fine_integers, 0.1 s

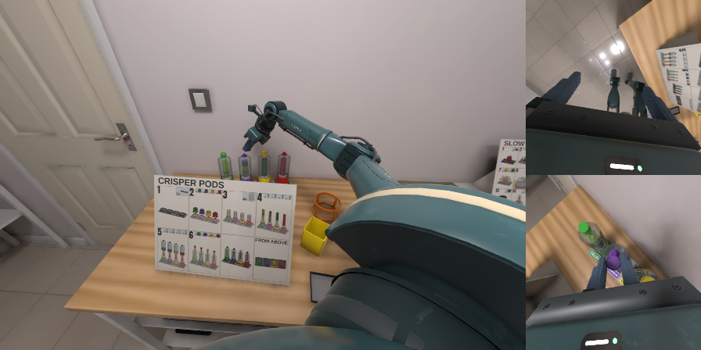R 640 -449 235, 58 16 -80, 27 -96 1, 24. L 472 236 384, 0 0 -100, 0 -100 0, 110. Base. Head -41 36. Camera 95 -58 570, 61 -53 -58, -66 -75 0
64016,-44906,23525,-28782,-3981,-9644,2407,47212,23560,38444,-31411,-3,-3,11000,0,0,0,-7160,6247

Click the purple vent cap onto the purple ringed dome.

65784,-44409,22803,-28803,-3967,-9644,1375,47258,23588,38411,-31415,-4,5,11000,2,1,1,-7183,6246
